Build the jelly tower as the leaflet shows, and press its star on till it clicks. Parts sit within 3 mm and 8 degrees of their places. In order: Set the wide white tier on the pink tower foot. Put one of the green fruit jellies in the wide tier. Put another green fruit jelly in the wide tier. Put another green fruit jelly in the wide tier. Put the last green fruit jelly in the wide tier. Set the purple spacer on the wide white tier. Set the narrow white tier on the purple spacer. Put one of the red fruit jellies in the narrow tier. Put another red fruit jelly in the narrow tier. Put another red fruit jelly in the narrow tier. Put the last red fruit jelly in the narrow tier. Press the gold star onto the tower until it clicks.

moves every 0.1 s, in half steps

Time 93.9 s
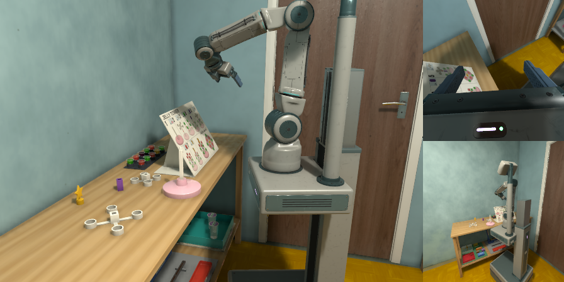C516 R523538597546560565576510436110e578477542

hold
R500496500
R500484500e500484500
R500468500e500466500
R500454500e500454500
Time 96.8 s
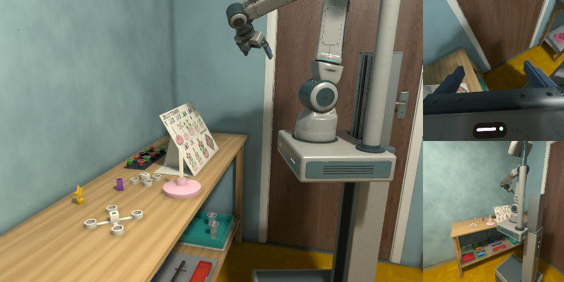C516 R553509598546560565576510436110e608449542

B445500500
B456500500
R496500501 B469500500
B484500500
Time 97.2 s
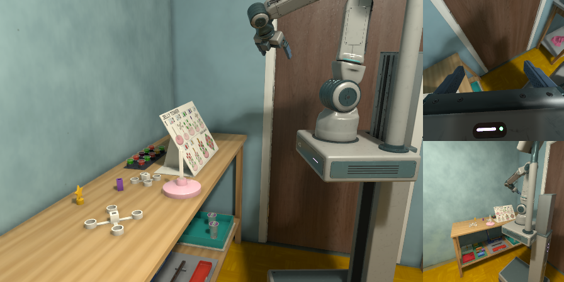C516 R573509598546561565576511436110e627449543

B496500497
B501500489
B501500478
B500500467
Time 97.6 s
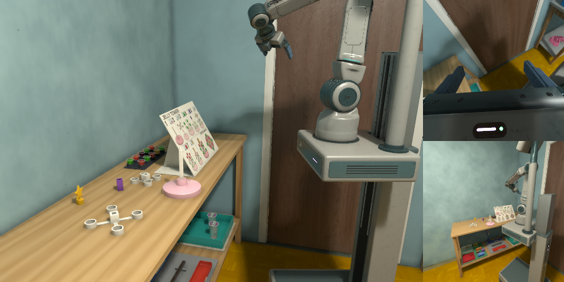C516 R575509600548560563574510434110e628449543

B500500458
R501500502 B500500449
B500500441
B500500433
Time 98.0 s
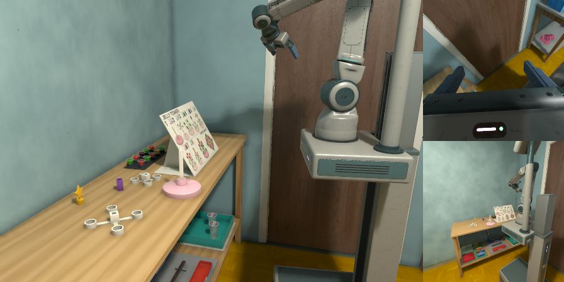C516 R583509607556560557565510425110e629449543

B499500427
B500500421
B500500417
B500500414
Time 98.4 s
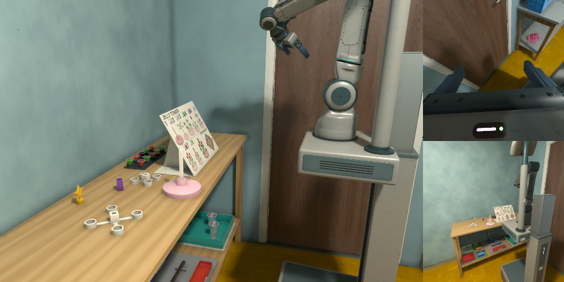C516 R602509617568560542545510411110e630449544

B500500412
B500500412
B500500413
B500500415
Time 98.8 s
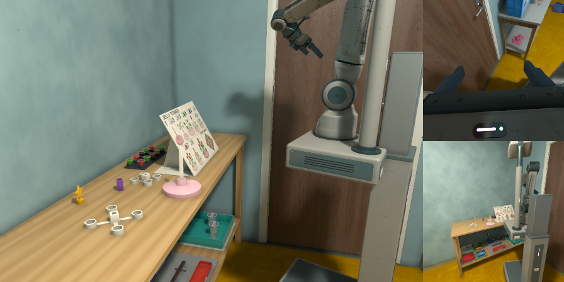C516 R622509623576560524522510403110e632449545

B500500418
B500500422
B500500428
B500500435
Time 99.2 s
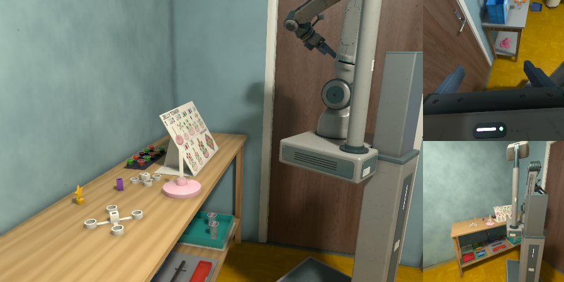C516 R640509623579561507501510401110e633449545

B500500443
B500500452
B500500462
B500500472
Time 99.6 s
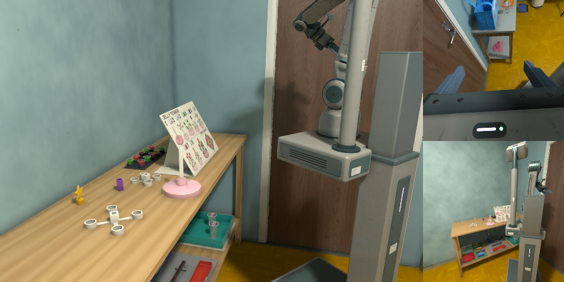C516 R651509622580561497488510401110e634449545

R498500499 B500500482
B501500491
B507500498
B519500501
